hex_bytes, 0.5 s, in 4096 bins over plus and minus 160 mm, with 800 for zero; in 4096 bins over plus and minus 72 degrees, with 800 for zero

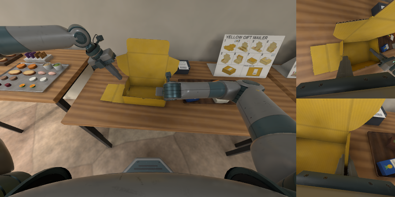R 112 512 448, 5 78 62, 99 2 -10, 9. L -172 388 472, 39 91 13, 92 -38 -8, 0. Base. Head 0 51. Camera 540, 0 78 62, 100 0 0

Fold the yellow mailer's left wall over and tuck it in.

8088107F884D80383DFFF8502127157037E27D8FF3800800800800800
